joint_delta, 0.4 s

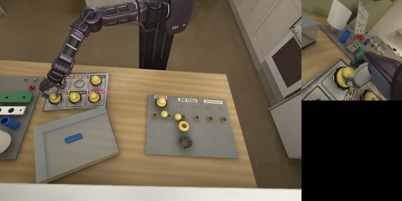R joints 79 101 -104 56 -116 49 -101, 193 -789 63, 7 -10 -99, -21 -97 8, 27, tips 11 18 104, 20 58 106, 5 58 105, -8 35 51, -18 34 46. Torso joints 641. Base. Camera 754 -566 770, -40 28 -87, 46 89 7

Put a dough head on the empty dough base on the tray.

R500499501497502500498499t500499500i500501500m500501500r500500500l500500500 B500500500
